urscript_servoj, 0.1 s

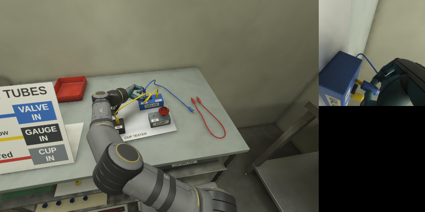R joints -70 60 -59 74 -30 63 34, 559 111 78, -6 -90 -43, 98 -13 14, 2, tips 15 29 90, 15 49 91, 5 37 53. Torso joints 434. Base. Head -10 46. Camera 19 146 558, 68 -12 -72, -17 -98 0
servoj([-1.2137, 1.0408, -1.0341, 1.2918, -0.5322, 1.1011, 0.5883])
rq_move(249)
set_thumb([0.015, 0.029, 0.090])
set_index([0.015, 0.049, 0.091])
set_middle([0.005, 0.037, 0.053])
set_torso([0.434])
set_base([0.000, 0.000, 0.0000])
set_head([-0.1757, 0.8028])

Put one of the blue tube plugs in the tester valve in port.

servoj([-1.2133, 1.0488, -1.0284, 1.2801, -0.5280, 1.1110, 0.5916])
rq_move(255)
set_thumb([0.017, 0.044, 0.081])
set_index([0.018, 0.034, 0.082])
set_middle([0.005, 0.038, 0.053])
set_base([0.000, 0.000, 0.0002])
set_head([-0.1741, 0.8019])
